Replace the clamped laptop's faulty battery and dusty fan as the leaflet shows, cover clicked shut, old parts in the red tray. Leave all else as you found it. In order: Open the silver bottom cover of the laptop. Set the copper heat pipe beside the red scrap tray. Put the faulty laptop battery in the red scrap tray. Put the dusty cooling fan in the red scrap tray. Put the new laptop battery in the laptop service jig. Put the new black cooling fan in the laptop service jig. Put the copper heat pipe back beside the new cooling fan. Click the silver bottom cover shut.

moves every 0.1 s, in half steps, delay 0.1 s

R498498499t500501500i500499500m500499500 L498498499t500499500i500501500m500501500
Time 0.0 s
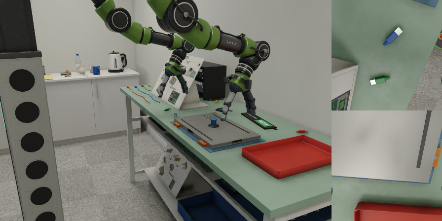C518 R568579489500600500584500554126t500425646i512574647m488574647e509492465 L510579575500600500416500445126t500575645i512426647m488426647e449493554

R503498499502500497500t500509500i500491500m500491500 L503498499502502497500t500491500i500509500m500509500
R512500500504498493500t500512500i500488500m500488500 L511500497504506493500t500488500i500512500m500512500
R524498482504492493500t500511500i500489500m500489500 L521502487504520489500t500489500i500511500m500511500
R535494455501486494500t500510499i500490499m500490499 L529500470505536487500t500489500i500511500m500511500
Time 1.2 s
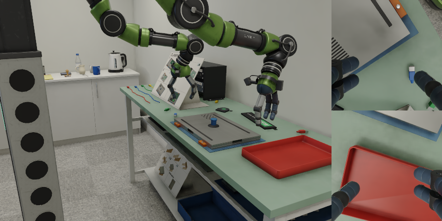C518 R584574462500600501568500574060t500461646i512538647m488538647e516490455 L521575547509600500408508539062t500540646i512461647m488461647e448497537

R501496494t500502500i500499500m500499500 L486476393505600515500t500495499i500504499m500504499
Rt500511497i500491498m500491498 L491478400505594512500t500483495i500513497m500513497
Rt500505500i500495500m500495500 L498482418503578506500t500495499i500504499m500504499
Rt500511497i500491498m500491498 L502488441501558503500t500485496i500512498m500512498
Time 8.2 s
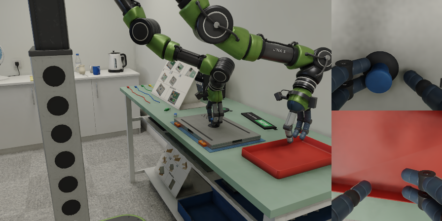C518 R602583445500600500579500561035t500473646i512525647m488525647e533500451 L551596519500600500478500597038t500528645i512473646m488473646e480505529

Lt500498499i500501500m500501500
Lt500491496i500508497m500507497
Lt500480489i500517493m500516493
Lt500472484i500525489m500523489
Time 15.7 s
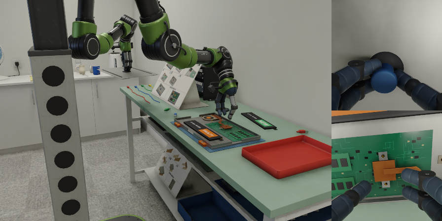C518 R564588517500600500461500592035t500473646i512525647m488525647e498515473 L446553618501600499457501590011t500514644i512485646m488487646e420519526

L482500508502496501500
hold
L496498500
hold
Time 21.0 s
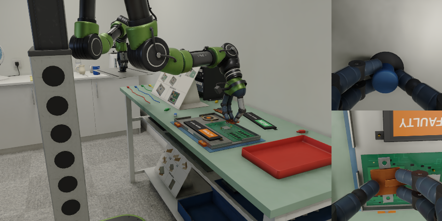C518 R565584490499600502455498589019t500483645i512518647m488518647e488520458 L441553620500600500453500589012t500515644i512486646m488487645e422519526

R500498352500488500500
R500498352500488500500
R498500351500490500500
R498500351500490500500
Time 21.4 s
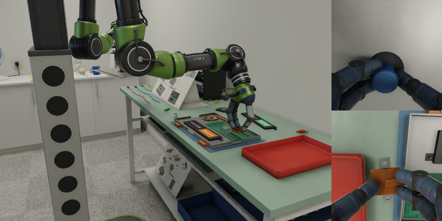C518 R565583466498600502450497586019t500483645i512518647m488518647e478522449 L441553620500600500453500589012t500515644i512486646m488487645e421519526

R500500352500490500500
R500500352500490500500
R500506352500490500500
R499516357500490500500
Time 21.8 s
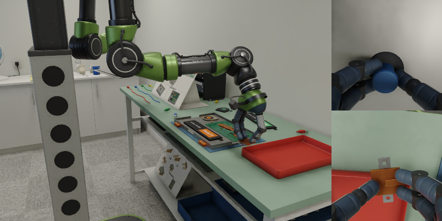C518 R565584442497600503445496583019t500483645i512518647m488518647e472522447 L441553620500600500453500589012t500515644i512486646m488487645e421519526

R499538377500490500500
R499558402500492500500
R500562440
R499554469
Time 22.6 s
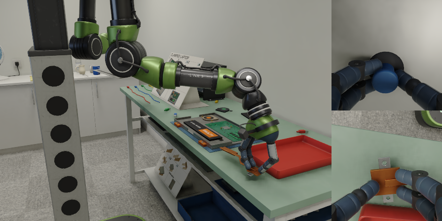C518 R565596421497600503440496580019t500483645i512518647m488518647e473522447 L441553620500600500453500589012t500515644i512486646m488487645e421519526

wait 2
R500510500
R500524500503500499500
R500532500
R497534501 Lt500489496
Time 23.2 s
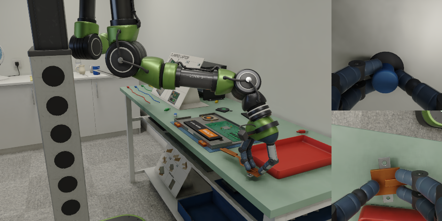C518 R565597421497600503440496580019t500483645i512518647m488518647e473522447 L441553620500600500453500589012t500515644i512486646m488487645e421519526

hold
R498512499
hold
Lm500511495
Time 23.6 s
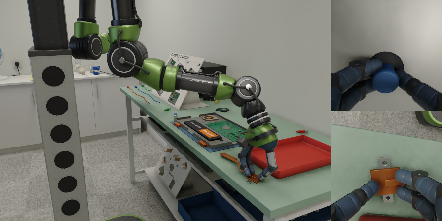C518 R565601421497600504440495580019t500483645i512518647m488518647e474522447 L441553620500600500453500589012t500516644i512486646m488488645e421519526

hold
Lt500489496
Rt500525487i500478490m500478490 Li500513494
Rt500513494i500488495m500488495
Rt500499499i500499498m500499498
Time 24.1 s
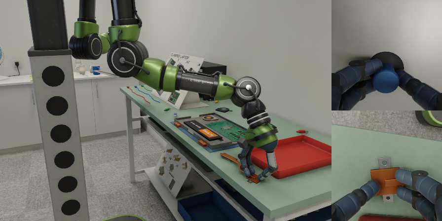C518 R565602421497600504440495580019t500483645i512518647m488518647e474522447 L441553620500600500453500589012t500516645i512486646m488488645e421519526

Rt500494500i500504499m500504499
Rt500494501
hold
R497492501t500498501
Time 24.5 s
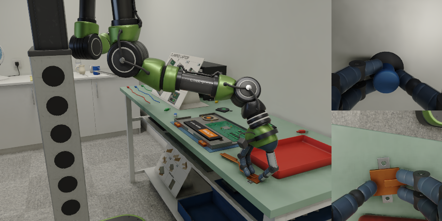C518 R565602421497600504440495580025t500479645i512520646m488520646e474522447 L441553620500600500453500589012t500516645i512487646m488488645e421519526

R497480501
R499454502
R498424503500498500500
R491410525500490500500
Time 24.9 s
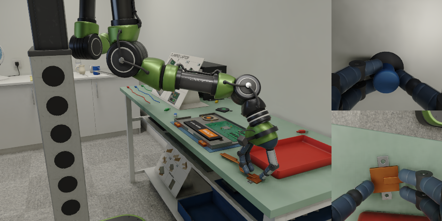C518 R565599421497600504440495580029t500476646i512522646m488522646e474522447 L441553620500600500453500589012t500516645i512487646m488488645e421519526

R478414561501474498500 Lm500510496
R466436598501458498500
R459460624499448497500
R454480635499442497500
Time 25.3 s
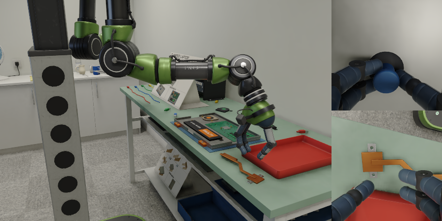C518 R563586429498600503432496573029t500476646i512522646m488522646e467522447 L441553620500600500453500589012t500516645i512487646m488488645e421519526

R455492638501440498500
R454498640501440498500
R456500641502440497500
R454502640501440498500
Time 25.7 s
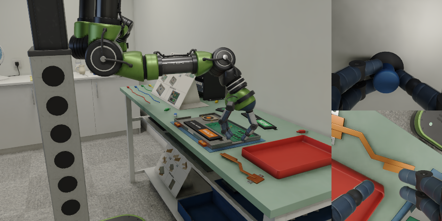C518 R556583451498600501412498548029t500476646i512522646m488522646e457521444 L441553620500600500453500589012t500516645i512487646m488488645e421519526

R454500640503440499500
R454500640503440499500
R453500642503440499500
R455502643501440498500
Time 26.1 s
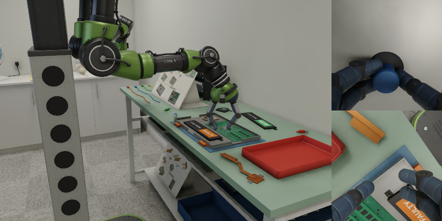C518 R550583470499600500402499520029t500476646i512522646m488522646e455520439 L441553620500600500453500589012t500516645i512487646m488488645e421519526

R455504643501440498500
R458506637501440498500
R458512628503444499500
R465518605502454501500
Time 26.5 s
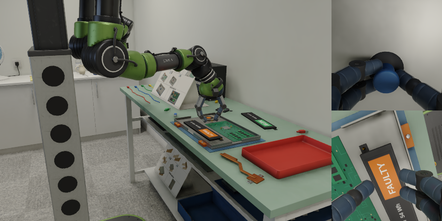C518 R542584496500600499401500483029t500476646i512522646m488522646e460521436 L441553620500600500453500589012t500516645i512487646m488488645e421519526

R476524574502468501500
R486524540
R492516518502492501500
hold
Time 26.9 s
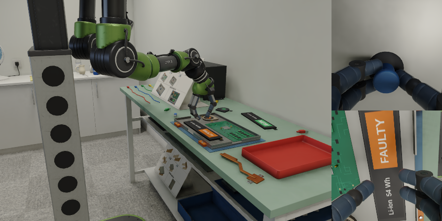C518 R538586509500600499407500463029t500476646i512522646m488522646e465521439 L441554620500600500453500589012t500516645i512487646m488488645e421519526

hold
hold
hold
R501510498t500492499i500509500m500509500
R501522498t500485499i500515500m500515500
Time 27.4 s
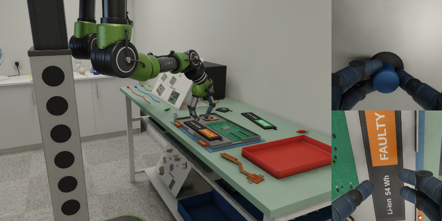C518 R537588511500600500408500461029t500476646i512522646m488522646e466521439 L441553620500600500453500589012t500516645i512487646m488488645e421519526

R501540498t500487500
R499550497501500498500
R499548497
R499538497
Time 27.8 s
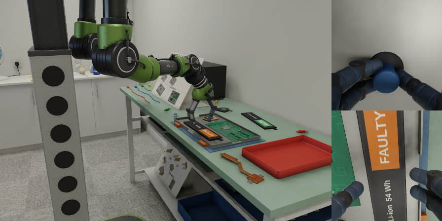C518 R538593511500600500408500461056t500463645i512536646m488536646e466522440 L441553620500600500453500589012t500516645i512487646m488488645e421519526

R498524499t500499500
hold
hold
hold
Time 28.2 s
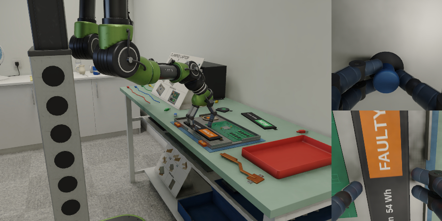C518 R538598511500600500408500461058t500462646i512537646m488537646e467522440 L441553620500600500453500589012t500516645i512487646m488488645e421519526

hold
Rt500508500i500492500m500492500
Rt500512500i500488500m500488500
Rt500512500i500488500m500488500
Rt500505500i500497500m500497500
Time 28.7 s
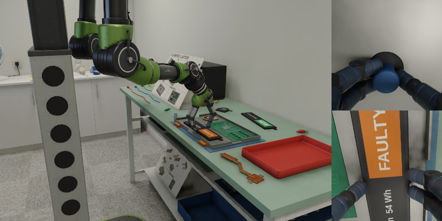C518 R538598511500600500408500461043t500470646i512530646m488530646e467522440 L441553620500600500453500589012t500516645i512487646m488488645e421519526

Rt500511497i500492498m500492498
Rt500521492i500484495m500484495
Rt500529487i500477493m500477493
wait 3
R499498497
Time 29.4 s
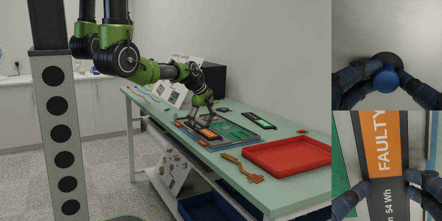C518 R538598511500600500408500461039t500473645i512529647m488529647e467522440 L441554620500600500453500589012t500516645i512487646m488488645e421519526

R499496497
R499492497
R498488499
R498482499
R498478499
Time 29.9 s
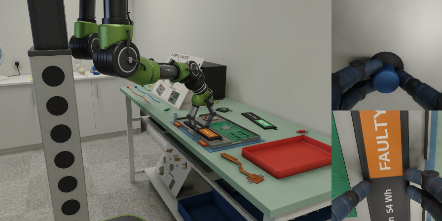C518 R538598511500600500408500461039t500473645i512529647m488529647e467522440 L441554620500600500453500589012t500516645i512487646m488488645e421519526

R498480499
R500486500
hold
hold
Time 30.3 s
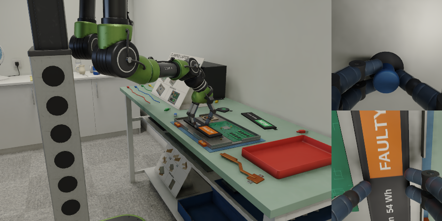C518 R538595511500600500408500461039t500473645i512529647m488529647e466522440 L441553620500600500453500589012t500516645i512487646m488488645e421519526

hold
Lt500488495i500512495m500509497
R498494499
R498484499
R500472496500502500500
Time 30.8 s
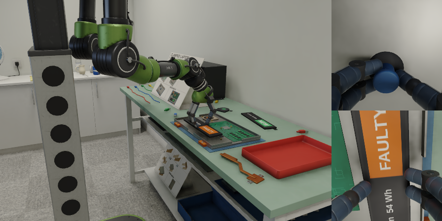C518 R538595511500600500408500461039t500473645i512529647m488529647e466522440 L441553620500600500453500589012t500516644i512486646m488488646e421519526

R514454483500510500500
R536440465500522500500
R561444443502540501500 Lt500489495i500511495m500509496
R581458424502552501500
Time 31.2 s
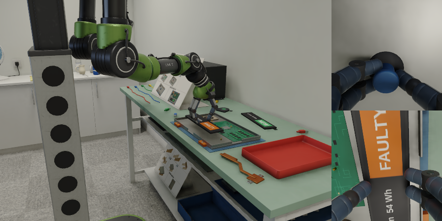C518 R540589509500600500406500466039t500473645i512529647m488529647e466521439 L441554620500600500453500589012t500516644i512486646m488488646e421519526

R595476411502562501500 Lt500489496
R601486404500564500500 Lt500487495i500513495m500510496
R602494402500566500500 Lt500486494i500514494m500511495
R604496403498566499500
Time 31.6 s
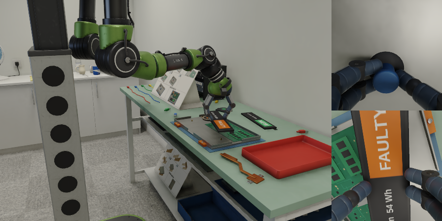C518 R554584496499600502400499496039t500473645i512529647m488529647e467522443 L441553620500600500453500589012t500516644i512486646m488488646e421519526

R602498402497568501500
R602498402497568501500
R602498402500568500500
R604498403500568500500
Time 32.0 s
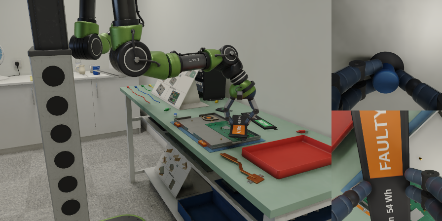C518 R571583481499600502406498533039t500473645i512529647m488529647e477522449 L441553620500600500453500589012t500516644i512486646m488488645e421519526

R605498401500568500500
R604496403499566502500
R604498403499566502500
R601500404499566502500
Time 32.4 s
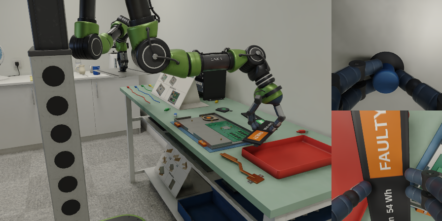C518 R586584467499600503421498562039t500473645i512529647m488529647e492520452 L441553620500600500453500589012t500516644i512486646m488488645e421519526

R596506410497562501500
R585510420498556499500
R560516440498540499500
R535520463498526499500
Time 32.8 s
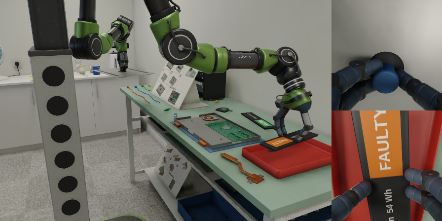C518 R604585451499600503452497587039t500473645i512529647m488529647e511513453 L441553620500600500453500589012t500516644i512486646m488488645e421519526

R514514483
hold
R498500499
hold
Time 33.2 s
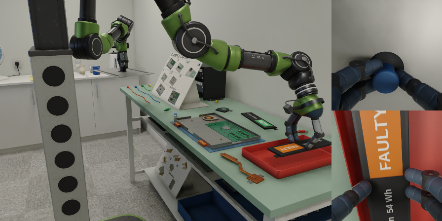C518 R609588446499600503462497592039t500473645i512529647m488529647e519510452 L441553620500600500454500589012t500516644i512486646m488488645e421519526

hold
hold
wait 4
R498506499
R499520497
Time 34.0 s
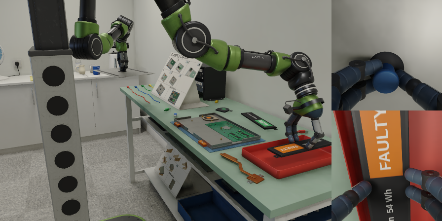C518 R609588446499600502462498592039t500473645i512529647m488529647e519510452 L441553620500600500453500589012t500516644i512486646m488488645e421519526

R499542497502498501500
R499556497
R498556496
R497542498
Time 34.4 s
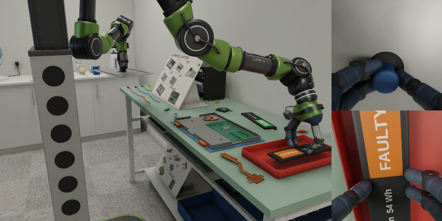C518 R609594446499600503461497592039t500473645i512529647m488529647e522508452 L441553620500600500453500589012t500516644i512486646m488488645e421519526

R497524498
hold
hold
hold
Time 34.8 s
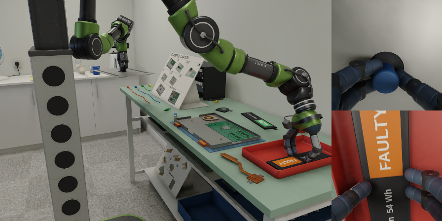C518 R609600446499600503461497592039t500473645i512529647m488529647e525506452 L441553620500600500453500589012t500516644i512486646m488488645e421519526

hold
Rt500525490i500478493m500478493
Rt500513496i500488496m500488496
Rt500498500i500499499m500499499
R497498501t500493501i500503500m500503500
Rt500492501i500504500m500504500
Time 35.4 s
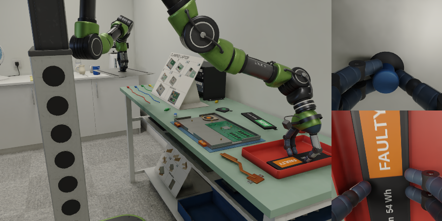C518 R609600446499600503461497592040t500472645i512529647m488529647e525506452 L441553620500600500453500589012t500516644i512486646m488488645e421519526

hold
Rt500497500
hold
R498492499t500501500
R498478499
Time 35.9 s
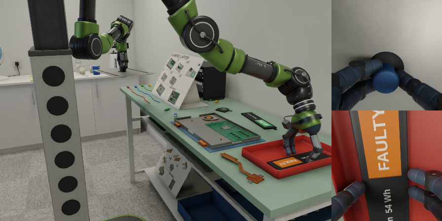C518 R608600446499600503461497592051t500465645i512533647m488533647e525506452 L441553620500600500453500589012t500516644i512486646m488488645e421519526

R496454502500504500500
R495424509500508500500
R481414533500528500500
R463422569500558500500
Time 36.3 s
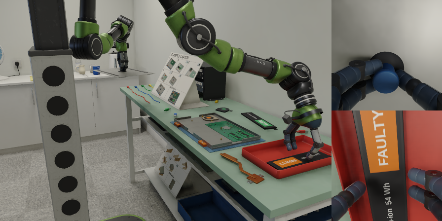C518 R608594446499600503463497593050t500466645i512533647m488533647e521508452 L441553620500600500453500589012t500516644i512486646m488488645e421519526

R445448600499588502500
R436470620498606503500
R434486631498612503500
R435494633498614503500
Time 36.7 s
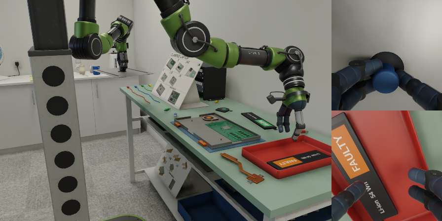C518 R602584459501600503501497600050t500466645i512533647m488533647e519509457 L441553620500600500453500589012t500516644i512486646m488488645e421519526

R444500634503612499500
R463506633509606492500
R472508634514606487500
R470508637516610488500
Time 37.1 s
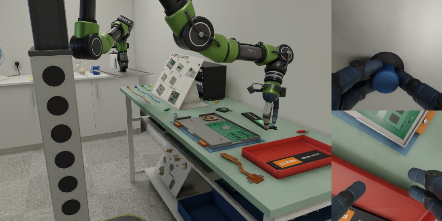C518 R593584481504600503559495581050t500466645i512533647m488533647e522506465 L441554620500600500454500589012t500516644i512486646m488488645e421519526

R453504634515614497500
R432498627512616507500
R411492615506614517500
R396488601499606525500
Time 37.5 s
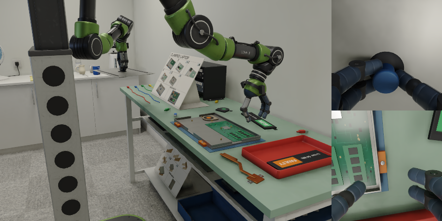C518 R588585503512599505594486532050t500466645i512533647m488533647e521505470 L441553620500600500453500589012t500516644i512486646m488488645e421519526

R392488599498604527500
R403492608500606521500
R413496619500612512500
R422500628501616505500
